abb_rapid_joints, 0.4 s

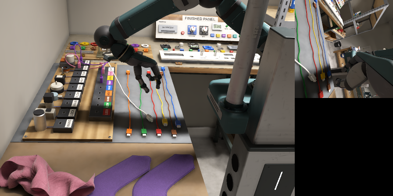R joints -86 45 78 109 143, 82 418 139, -39 -32 -87, 42 -90 14, 15, tips 15 26 124, 15 69 125, 6 44 74. Torso joints 626. Base. Camera -821 524 608, 87 -9 -49, -7 -100 6
MoveAbsJ [-85.8,44.9,78.5,109.3,142.8], vmax, fine, tool0;
g_MoveTo 15.0;
Set_thumb [14.7,26.4,124.3];
Set_index [14.9,69.0,125.4];
Set_middle [6.3,43.8,73.9];
Set_torso [626.3];
Set_base [0.0,0.0,0.0];

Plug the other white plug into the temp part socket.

MoveAbsJ [-85.6,53.0,77.1,104.3,142.8], vmax, fine, tool0;
g_MoveTo 15.1;
Set_thumb [14.6,26.4,124.3];
Set_index [14.7,69.2,125.4];
Set_middle [6.4,43.8,73.3];
